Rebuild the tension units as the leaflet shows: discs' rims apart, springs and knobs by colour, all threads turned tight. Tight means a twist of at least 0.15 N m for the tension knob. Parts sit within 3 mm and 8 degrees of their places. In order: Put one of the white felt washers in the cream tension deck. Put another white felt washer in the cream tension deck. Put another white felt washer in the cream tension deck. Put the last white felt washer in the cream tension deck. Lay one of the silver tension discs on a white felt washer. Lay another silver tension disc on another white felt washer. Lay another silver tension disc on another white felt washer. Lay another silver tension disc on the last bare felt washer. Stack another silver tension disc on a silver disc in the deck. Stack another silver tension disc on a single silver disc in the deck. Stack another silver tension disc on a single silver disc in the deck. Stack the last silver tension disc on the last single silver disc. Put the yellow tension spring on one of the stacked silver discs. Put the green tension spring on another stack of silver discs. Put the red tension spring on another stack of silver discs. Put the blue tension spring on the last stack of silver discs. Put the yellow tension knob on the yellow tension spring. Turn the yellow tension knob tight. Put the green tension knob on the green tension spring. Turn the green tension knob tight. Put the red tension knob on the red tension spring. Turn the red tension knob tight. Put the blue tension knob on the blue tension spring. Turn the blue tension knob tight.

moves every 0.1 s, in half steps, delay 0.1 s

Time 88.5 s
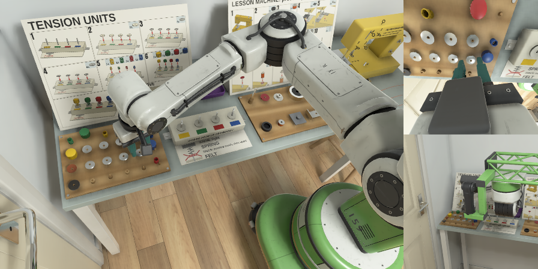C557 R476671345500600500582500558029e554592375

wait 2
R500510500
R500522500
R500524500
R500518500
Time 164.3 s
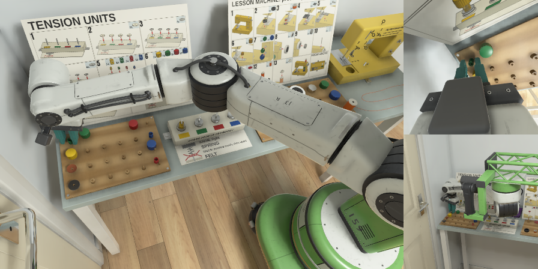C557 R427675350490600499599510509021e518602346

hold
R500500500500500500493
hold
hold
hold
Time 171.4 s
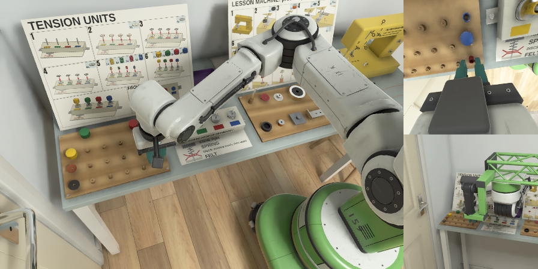C557 R488671339500600500594500535021e563596378

hold
R502510501
R502518501
R502520501
R500516500
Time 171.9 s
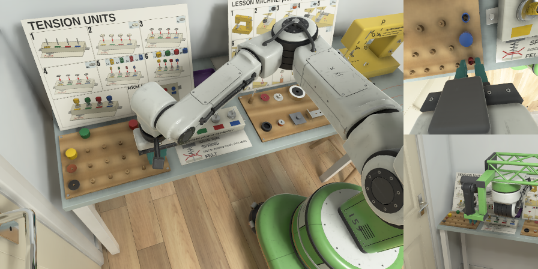C557 R488673339500600500594500535021e563598378

R500510500
hold
hold
R500498500500500500493
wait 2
R500500500
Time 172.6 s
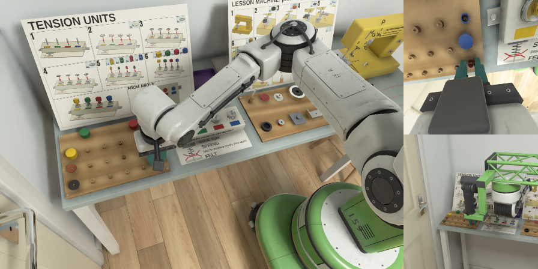C557 R488675339500600500594500535021e563599378

hold
R500500500500500500494
hold
hold
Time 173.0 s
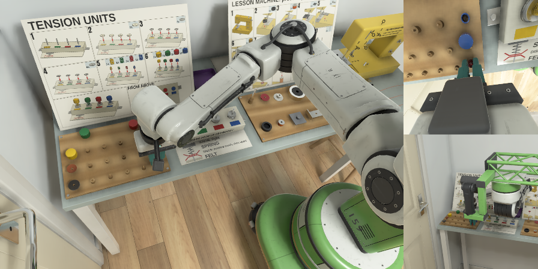C557 R488675339500600500594500535013e563599378

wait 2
R502484501
R502464501
R506438506e506456506
R516422513
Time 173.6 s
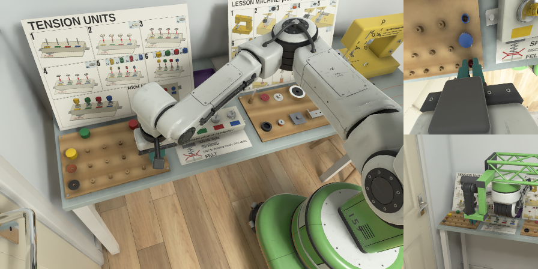C557 R488670339500600500594500535013e564594379

R537430531
R558452550
R574476563
R579490569e602482512
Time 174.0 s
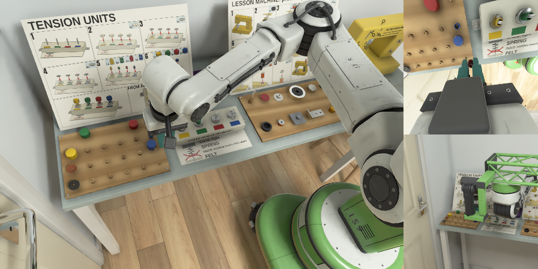C557 R498657348499600500594500535013e579587382

R583494571
R583496571
R583496571
R581496570e594486488
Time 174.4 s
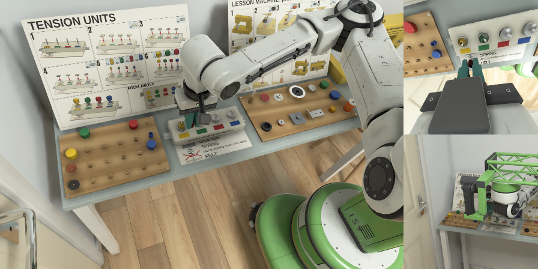C557 R515656363500600500594500535013e601585382

R570500560
R556506549
R537514531
R517518514
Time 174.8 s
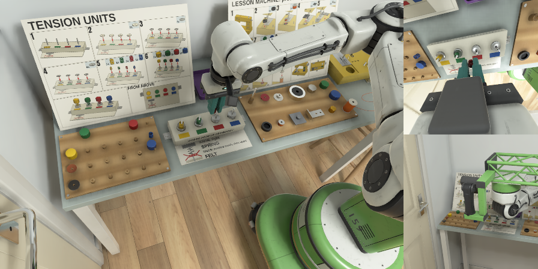C557 R529657375500600500594500535013e615584380

R504512505
hold
hold
hold
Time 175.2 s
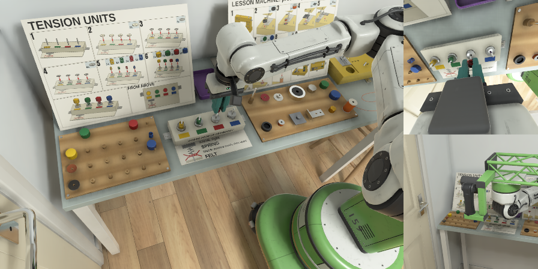C557 R530659376500600500594500535013e615585380

hold
R500508500
R502520501
R502528501
R500528500
R498526499
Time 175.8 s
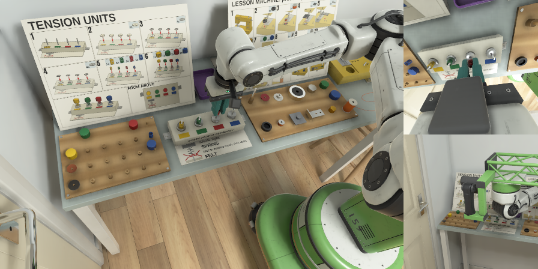C557 R531663376500600500594500535013e615589380

R500520500500500500510
R500512500500500500509
hold
hold
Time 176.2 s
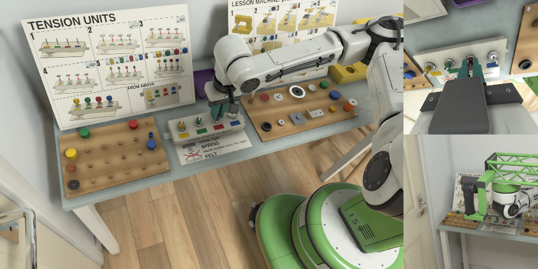C557 R530667376500600500594500535020e615591380

hold
hold
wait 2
R500486500
R498472499e499474502
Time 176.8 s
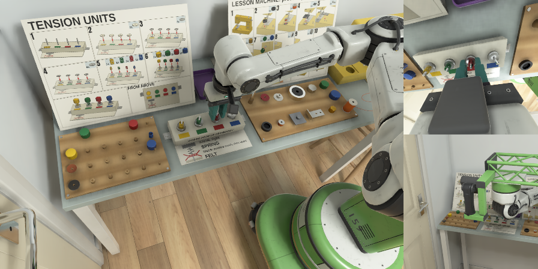C557 R530667376500600500594500535022e615590380

R487462494
R469462489
R443478482
R419494474
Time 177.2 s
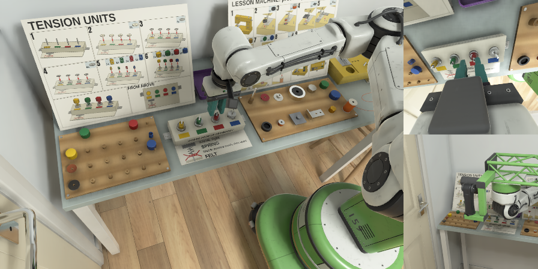C557 R526659375500600500594500535022e608586381

R407502468
R405504466e399506508
R403504465e396504501
R402504467e398510495
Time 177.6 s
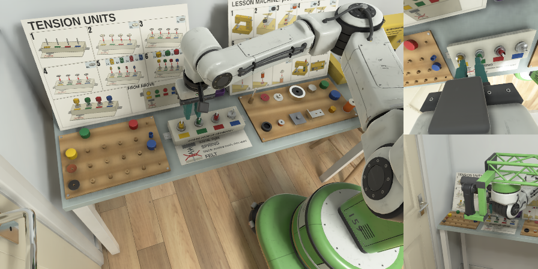C557 R506660368501600500594500535022e587588383

R405510469e404516490
R413520469e412518485
R434534476e435522486
R458544487
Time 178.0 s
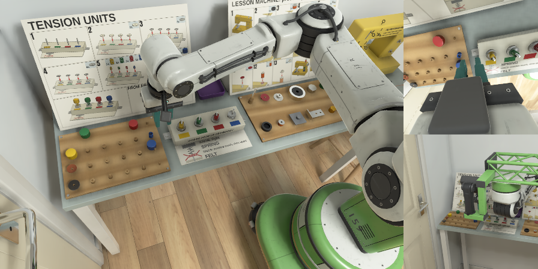C557 R486663361501600500594500535022e568591380

R482540495
R494526498
R500512500
hold
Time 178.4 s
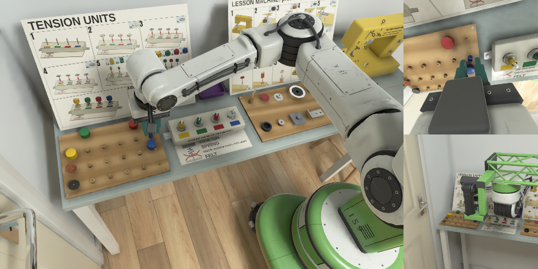C557 R483671360500600500594500535022e565596379

R500500500
hold
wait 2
R500508500
R498518499
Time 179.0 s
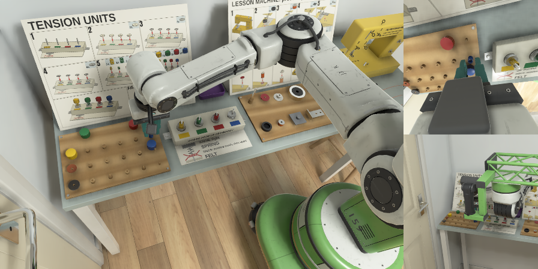C557 R482671360500600500594500535022e565596379

R498520499
R500516500
R500510500
hold
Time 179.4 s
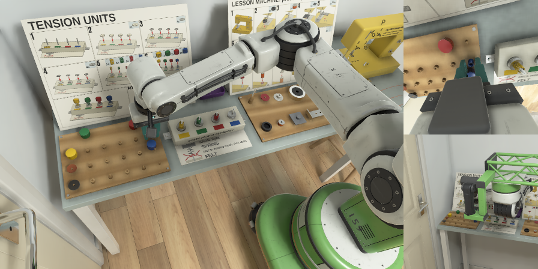C557 R482675360500600500594500535022e564599379

hold
R500498500500500500493
hold
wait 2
R502500501500500500493
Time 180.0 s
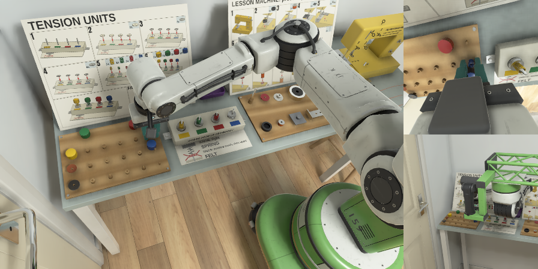C557 R482675360500600500594500535015e564599379

hold
hold
hold
R500484500500500500497
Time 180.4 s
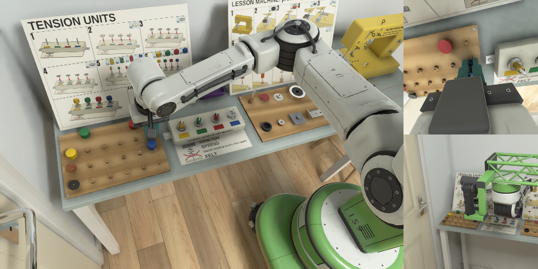C557 R482675360500600500594500535013e565599379

R500466500500500500497
R506440502500500500497e508462505
R517424507500500500505e521450509
R542430516e546454513
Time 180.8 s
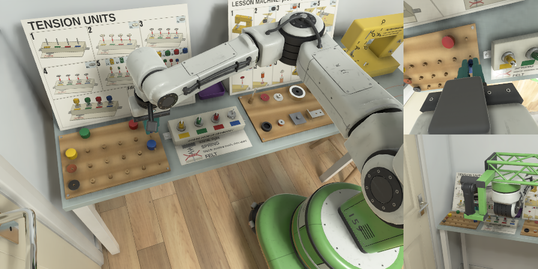C557 R484663360500600500594500535013e567591380

R567452522e568466516
R587474528e590480516
R596488532e601488511
R601496535e600490504
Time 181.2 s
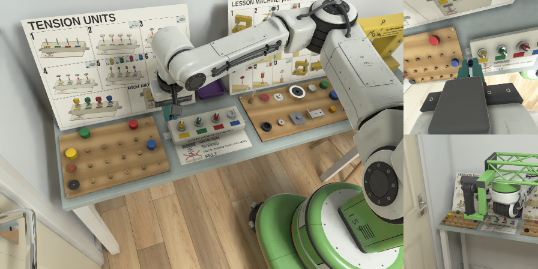C557 R501657366499600500594500535013e585586383

R601496535e606488498
R602496533e604490491
R600494534e602492486
R600496534e600488479
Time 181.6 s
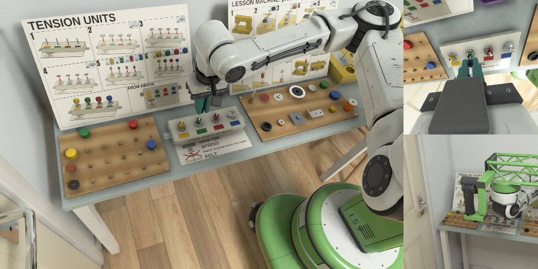C557 R523655374500600500594500535013e608584381

R598500533
R584502529
R567506522
R542512513
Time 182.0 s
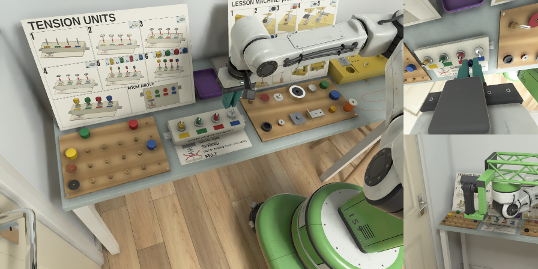C557 R541656380500600500594500535013e626584376

R519516508
R505512503
hold
hold
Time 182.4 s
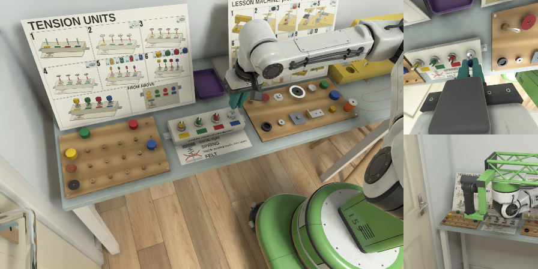C557 R544659381500600500594500535013e628585375

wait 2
R501510498
R501522498
R500528500
R500528500
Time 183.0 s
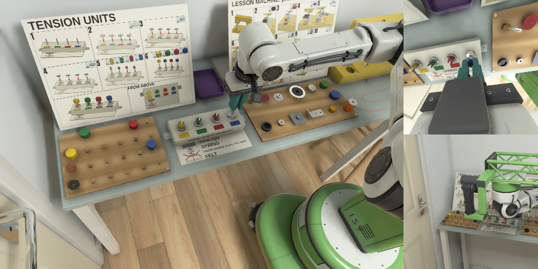C557 R544662381500600500594500535013e628588375

R500526500
R500522500500500500510e497510501
R500512500500500500509e496502502
R500504500
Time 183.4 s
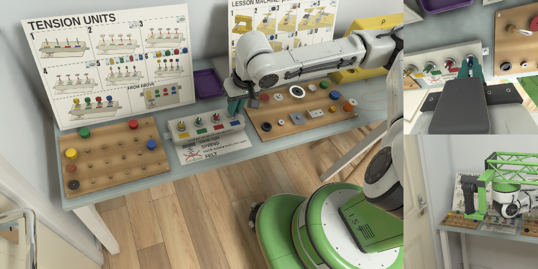C557 R544667381500600500594500535013e628590375

hold
hold
hold
hold
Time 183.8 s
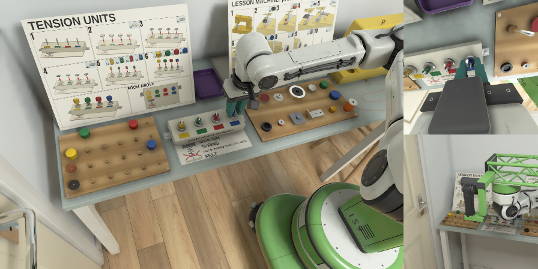C557 R544667381500600500594500535022e628590375

hold
R500484500
R498470499500498500513
R486462496500494500500
R467464488500488500500
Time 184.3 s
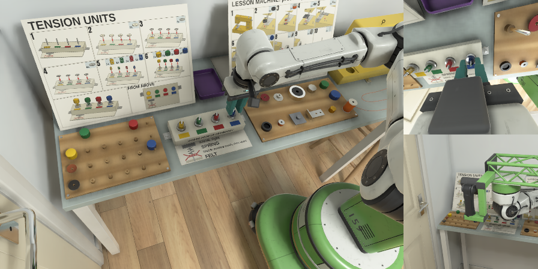C557 R543663381500600500593500536022e627587375

R440478478500478500500
R419492471500468500500
R407500468500462500500e403498527
R403502465500460500500
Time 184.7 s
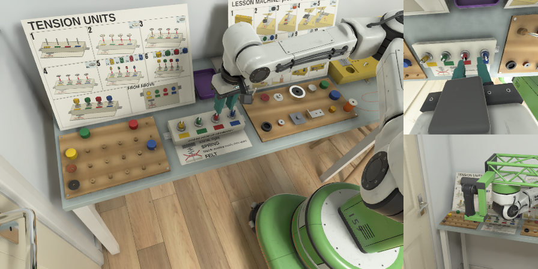C557 R529659376500600500585500553035e611586381

R401502464500460500500
R403502463500462500500
R401500464499462502500e400506504
R401500464499460502500e400504499
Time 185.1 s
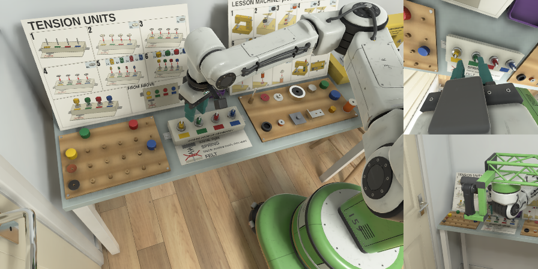C557 R508660368501600500566500575035e589587383

R401500464502460501500e397504493
R403500465502462501500e398504488
R403502465500462500500e401506480
R401500464499462502500e402504474
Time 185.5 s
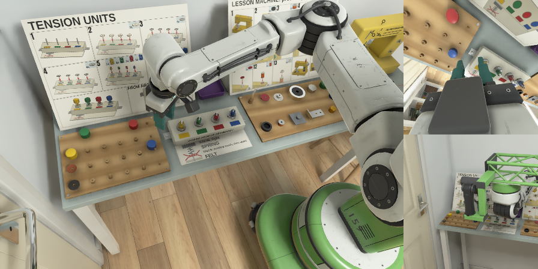C557 R487660360501600500541500591035e566588380

R401500464501460503500
R403500465502460501500
R403500465500462500500
R401502464499462502500e407504449
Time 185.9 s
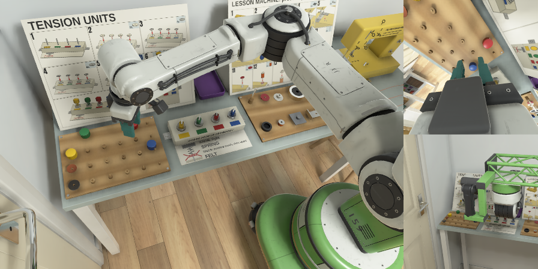C557 R465660352501600500512500599035e546590372

R401502464501460503500
R403502465502460501500
R405508466502462501500
R409514467501466503500
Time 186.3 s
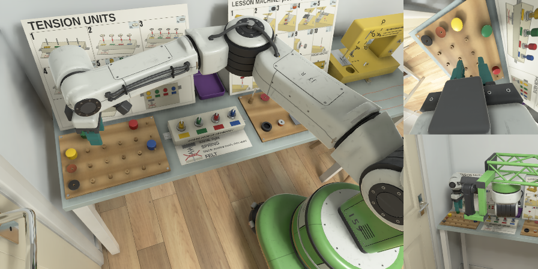C557 R444661345501600500483500599035e526592357

R430532476501474503500
R455544485502482501500
R477540495502490501500e479518470
R491526499e495508490
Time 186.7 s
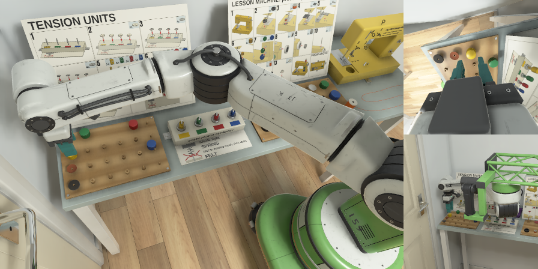C557 R431668339501600500465500594035e516597345

R501512503
R502504501
hold
hold
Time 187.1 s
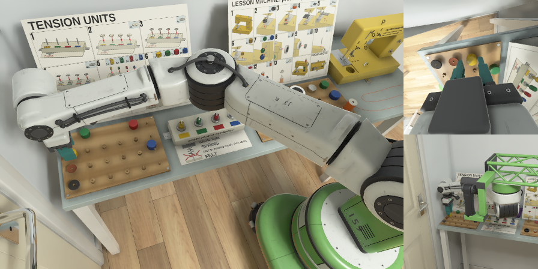C557 R431671340500600500465500594035e516598345

hold
R501514503
R499526504
R501530503
R500524500
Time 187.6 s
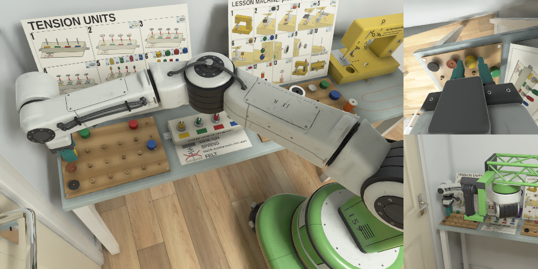C557 R431675340500600500465500594035e515601344

hold
R500504500
hold
R500500500500500500493
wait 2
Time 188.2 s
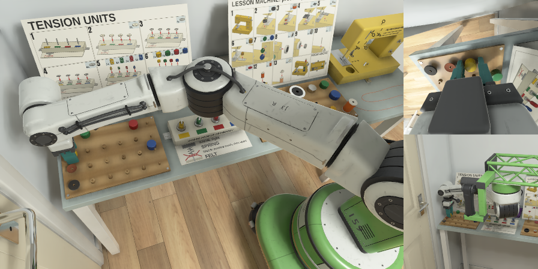C557 R431677340500600500465500594035e515602344

hold
hold
R502498501500500500493
hold
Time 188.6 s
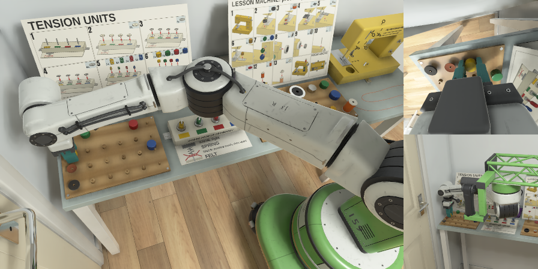C557 R431677340500600500465500594026e515602344

hold
hold
R500500500500500500493
R500500500500500500504
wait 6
R500484500
R501464498
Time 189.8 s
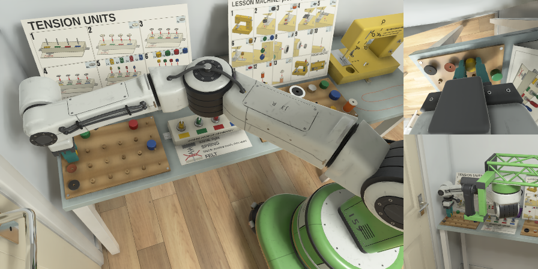C557 R431677340500600500465500594025e516601344

R506438502500494500500e511462519
R514422504500484500500e519450529
R535430513498462499500e531458544
R555454519498440499500e548472558
